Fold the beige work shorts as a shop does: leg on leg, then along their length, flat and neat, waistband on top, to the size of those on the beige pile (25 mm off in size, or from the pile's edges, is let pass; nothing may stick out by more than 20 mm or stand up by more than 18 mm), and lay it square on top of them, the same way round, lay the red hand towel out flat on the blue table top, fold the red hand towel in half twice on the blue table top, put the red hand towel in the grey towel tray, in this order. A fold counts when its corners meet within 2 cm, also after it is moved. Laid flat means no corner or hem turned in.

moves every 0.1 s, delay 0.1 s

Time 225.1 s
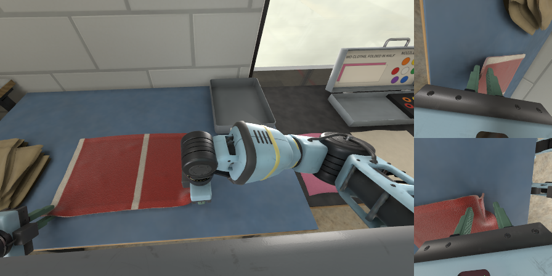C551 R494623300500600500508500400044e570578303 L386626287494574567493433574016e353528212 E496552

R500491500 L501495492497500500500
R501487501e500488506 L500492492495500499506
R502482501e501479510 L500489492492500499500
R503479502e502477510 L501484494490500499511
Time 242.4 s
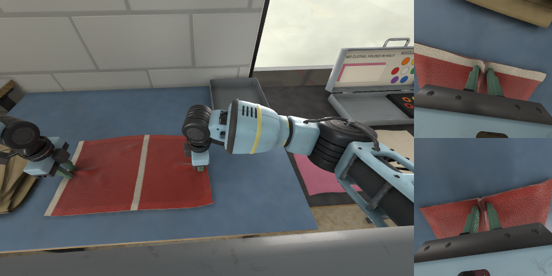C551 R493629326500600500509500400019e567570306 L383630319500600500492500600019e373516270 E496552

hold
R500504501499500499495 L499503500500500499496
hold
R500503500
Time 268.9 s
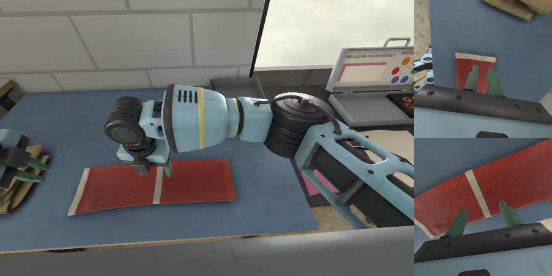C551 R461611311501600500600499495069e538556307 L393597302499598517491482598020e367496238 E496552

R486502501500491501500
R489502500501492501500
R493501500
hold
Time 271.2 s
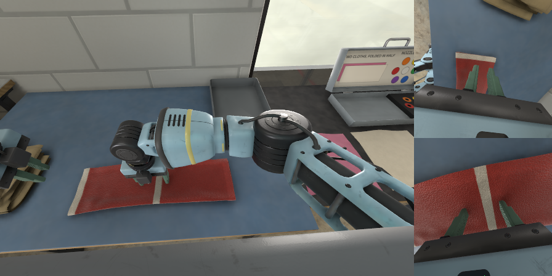C551 R456627311500600500600500509069e532563303 L393597302499598517491482598020e367496238 E496552

R500505500
R500505500
R500505500500500500493
R500504500
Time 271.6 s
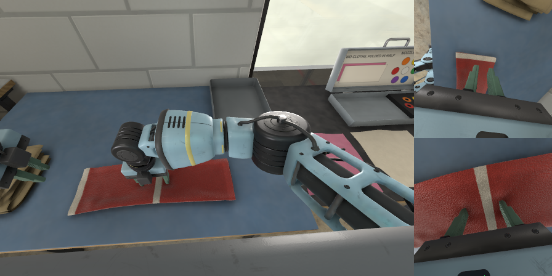C551 R456628311500600500600500509069e532564303 L393597302499598518491482598020e367496238 E496552

hold
hold
R500504500500500500492
hold
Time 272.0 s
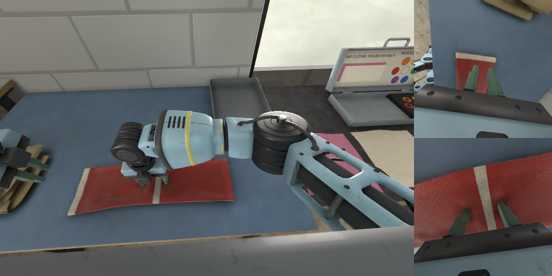C551 R456628311500600500600500509055e532564303 L393597302499598517491482598020e367496238 E496552

hold
hold
R501504500500500500493
hold
hold
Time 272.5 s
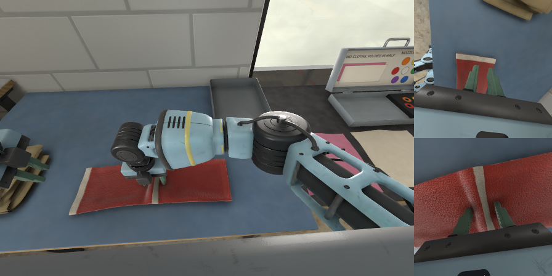C551 R456628311500600500600500509049e532564303 L393597302499598517491482598020e367496238 E496552

hold
R500505500499500499492
hold
R500504500500500500500
hold
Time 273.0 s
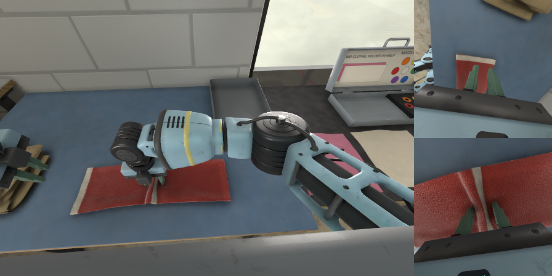C551 R456628311500600500600500509041e531564303 L393597302499598518491482598020e367496238 E496552

R501504500500500500493
hold
hold
hold
R501505500500500500492
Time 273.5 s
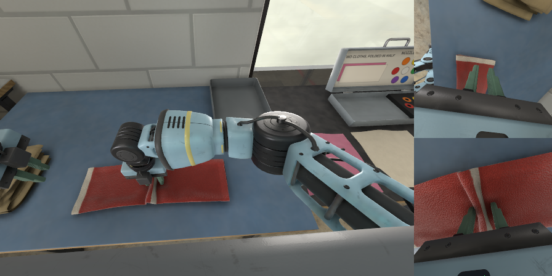C551 R456628311500600500600500509035e532564303 L393597302499598517491482598020e367496238 E496552

hold
hold
hold
R501504500500500499492
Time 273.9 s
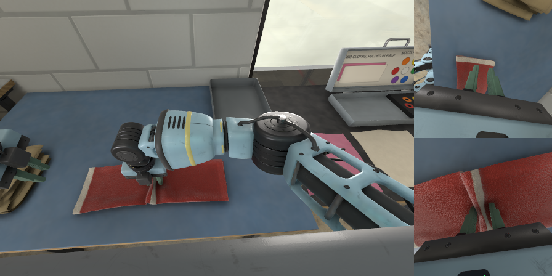C551 R456628311500600500600500509028e532564303 L393597302499598518491482598020e367496238 E496552

hold
hold
hold
R501505501499500500492
hold
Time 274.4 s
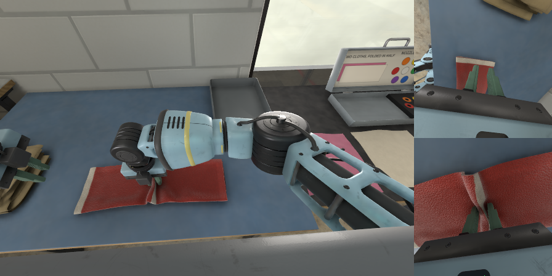C551 R456628311500600500600500509021e532564303 L393597302499598517491482598020e367496238 E496552

hold
hold
R501504500500501500494
hold
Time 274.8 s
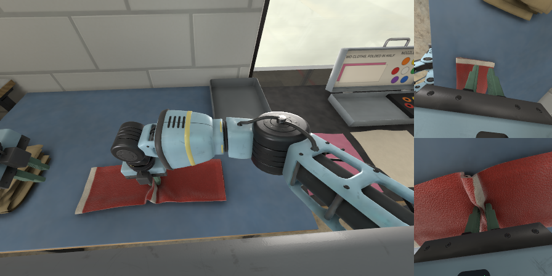C551 R456628311500600499600500509014e532564303 L393597302499598518491482598020e367496238 E496552

hold
hold
R500505500500500499495
hold
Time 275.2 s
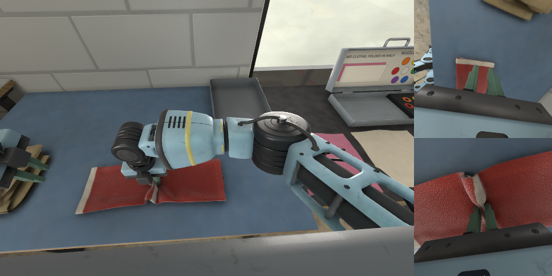C551 R456628311500600500600500508009e532564303 L393597302499598518491482598020e367496238 E496552

R501504500500500500495
R501504500500500500495
hold
hold
R500505501
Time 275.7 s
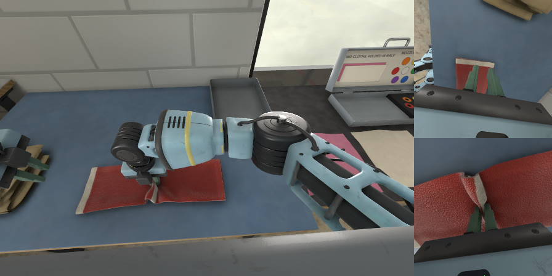C551 R456628311500600500600500508009e532564303 L393597302499598518491482598020e367496238 E496552

hold
hold
hold
R501499500
R501493500501499500500
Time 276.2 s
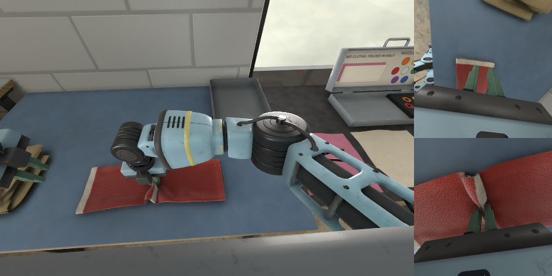C551 R456628311500600499600500508009e532564303 L393597302499598518491482598020e367496238 E496552

R500486501
R500479501
R500474500
R500471500
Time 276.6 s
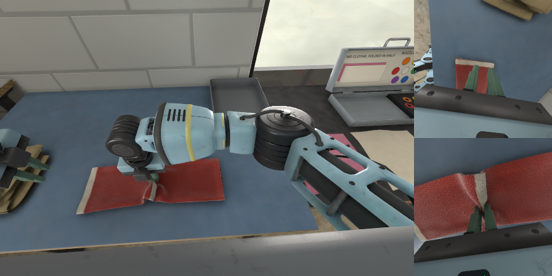C551 R456621311500600500600500509009e533561304 L393597302499598518491482598020e367496238 E496552

R500468500
R500465500
R499462500499500501500
R497460500499500503500e503479504
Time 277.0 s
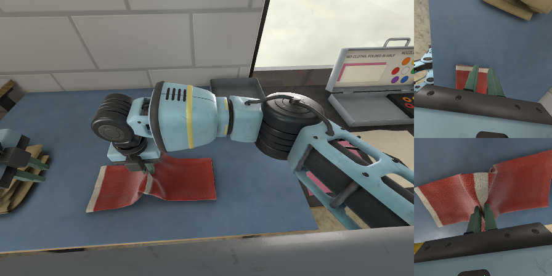C551 R456607311500600501600500509009e533555306 L393597302499598517491482598020e367496238 E496552

R496459500499500506500e506479505
R494458499499500508500
R494461499499500508500
R493464500499500509500
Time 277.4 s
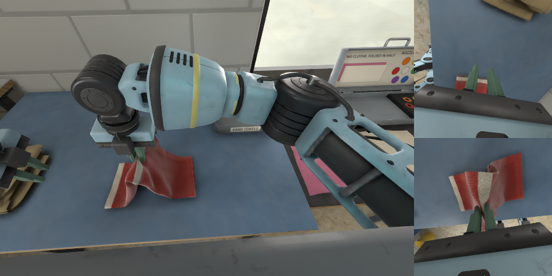C551 R454589310491600499599509509009e535547307 L393597302499598517491482598020e367496238 E496552

R493468500499500510500
R492470500499500511500
R491474500499500512500
R491477499499500512500
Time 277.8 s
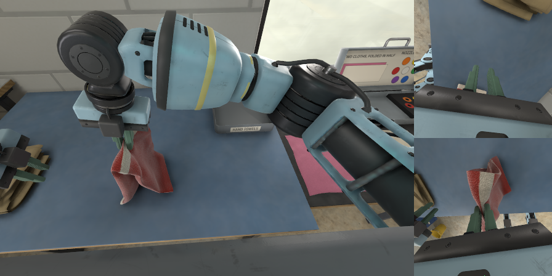C551 R451576310477597498597523509009e538543308 L393597302499598518491482598020e367496238 E496552

R492481499499500512500
R492484500499500511500
R493488500499500509500
R494490500499500508500
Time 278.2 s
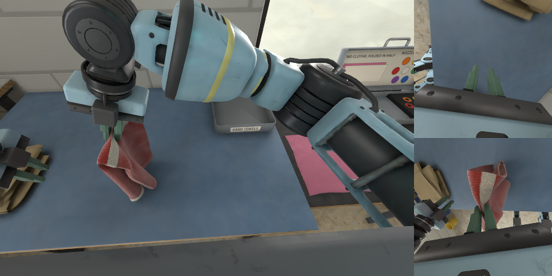C551 R448567310461592497591540508008e541543309 L393597302499598517491482598020e367496238 E496552

R497494500
R500498500500500502500
hold
R500500500500500501500
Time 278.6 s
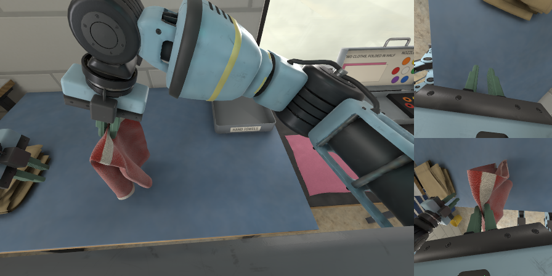C551 R447566310457590496590543508008e542544310 L393597302499598517491482598020e367496238 E496552

hold
hold
hold
hold
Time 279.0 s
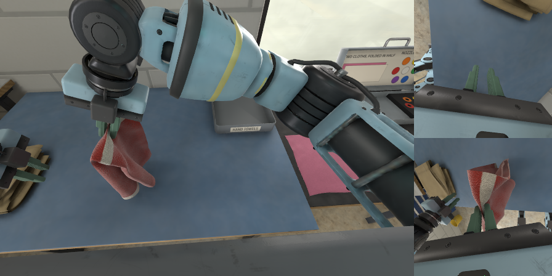C551 R447566310456590496590544508008e543544310 L393597302499598517491482598020e367496238 E496552

hold
hold
hold
hold
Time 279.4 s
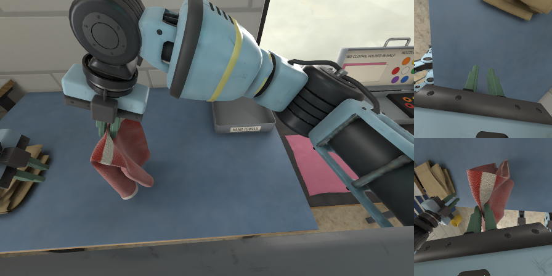C551 R447566310456590496590544508008e543544310 L393597302499598517491482598020e367496238 E496552

hold
hold
hold
hold
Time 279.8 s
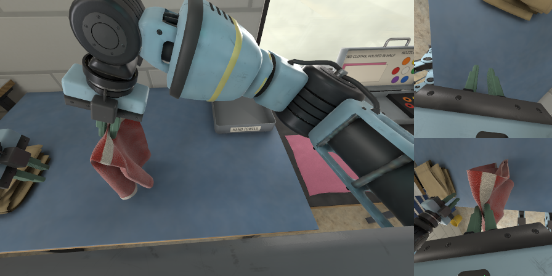C551 R447566310456590496590544508008e543544310 L393597302499598517491482598020e367496238 E496552

hold
hold
hold
hold
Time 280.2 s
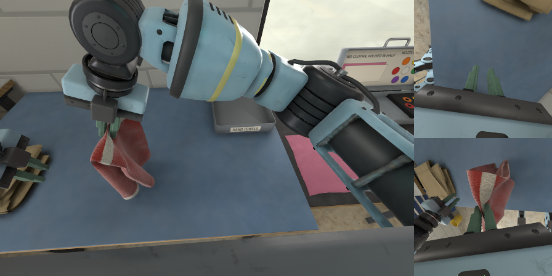C551 R447566310456590496590544508008e543544310 L393597302499598517491482598020e367496238 E496552

hold
hold
hold
hold
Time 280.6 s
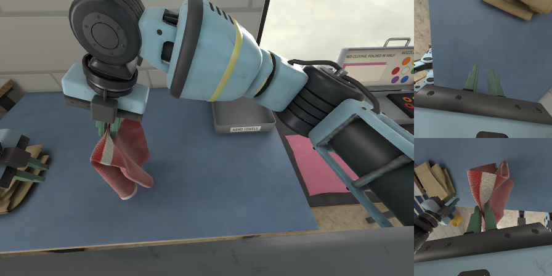C551 R447566310456590496590544508008e543544310 L393597302499598517491482598020e367496238 E496552

hold
hold
hold
hold
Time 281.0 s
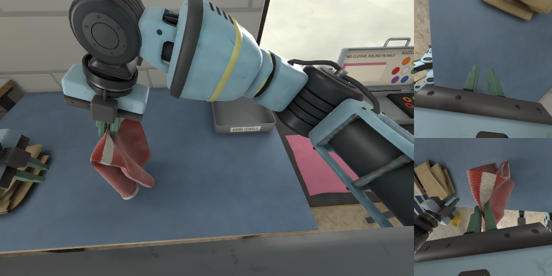C551 R447566310456590496590544508008e543544310 L393597302499598517491482598020e367496238 E496552

hold
hold
hold
hold
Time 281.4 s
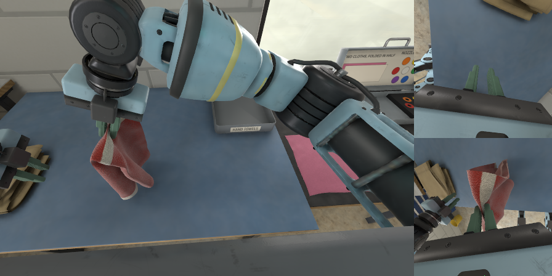C551 R447566310456590496590544508008e543544310 L393597302499598517491482598020e367496238 E496552

hold
hold
hold
hold
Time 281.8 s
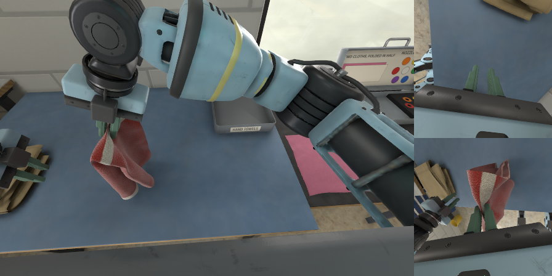C551 R447566310456590496590544508008e543544310 L393597302499598517491482598020e367496238 E496552

hold
hold
hold
hold
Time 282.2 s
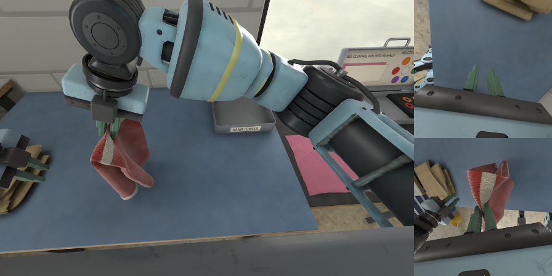C551 R447566310456590496590544508008e543544310 L393597302499598517491482598020e367496238 E496552

hold
hold
hold
hold
hold
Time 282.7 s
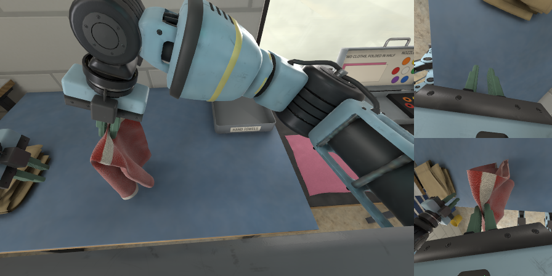C551 R447566310456590496590544508008e543544310 L393597302499598517491482598020e367496238 E496552

hold
hold
hold
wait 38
R500505500500501504500e507505501
